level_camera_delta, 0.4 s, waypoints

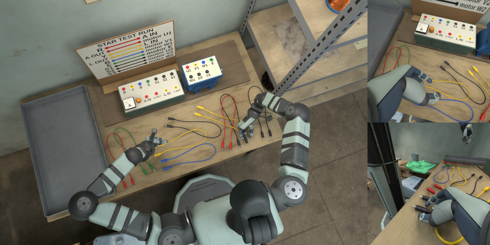R 312 1428 273, 20 71 -68, -96 0 -29, 11, tips 12 23 104, 12 57 106, 5 37 62, -8 34 55. L -97 1256 226, 74 65 18, 66 -65 -38, 17, tips 12 -19 105, 13 -60 105, 6 -37 63, -9 -34 56. Base. Camera 2268, 0 97 24, 100 0 0

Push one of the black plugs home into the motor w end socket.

R501502500500500500501t500499500i500500500m500501500r500501500 L500500500500500500501t500500500i500499500m500499500r500500500 B500500500
